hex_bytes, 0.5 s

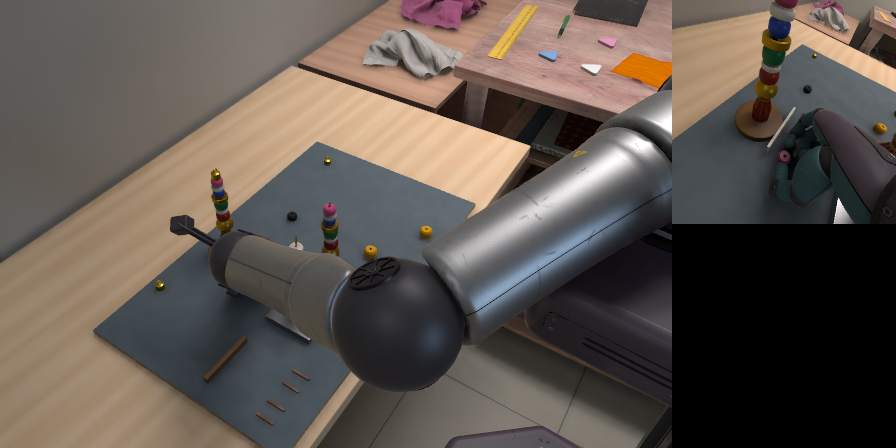R -157 740 657, -31 94 14, 41 0 91, 12, tips 17 28 106, 17 66 107, 7 44 74, -10 40 66, -21 39 59. Base. Camera 1512, 0 68 73, 100 1 0

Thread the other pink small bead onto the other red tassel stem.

7F67FD81C800800800F488008198018097B38068008008008008008007F3800807800800800
